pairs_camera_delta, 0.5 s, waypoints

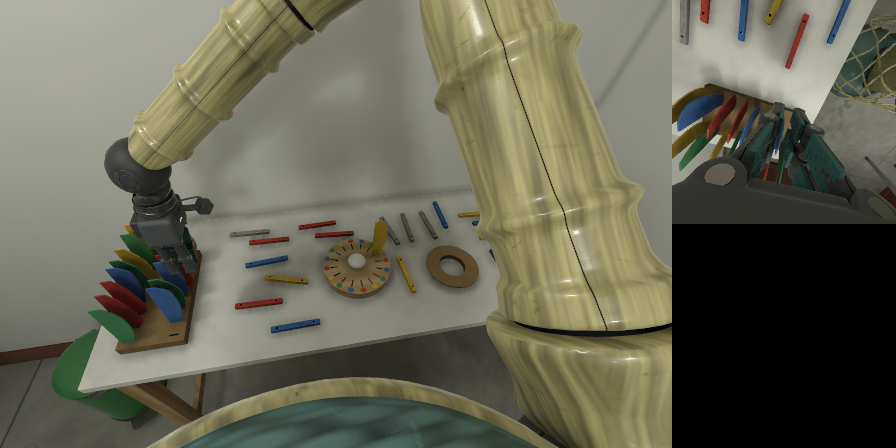R -314 78 628, -6 73 69, 21 68 -70, 12. Base. Camera 729, 0 -69 -73

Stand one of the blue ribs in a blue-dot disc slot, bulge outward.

position x=-59 y=+33 z=-1 rotation rx=+0.0 ry=+1.5 rz=+2.5 | base forward=+0 left=+0 turn_left=+0.0
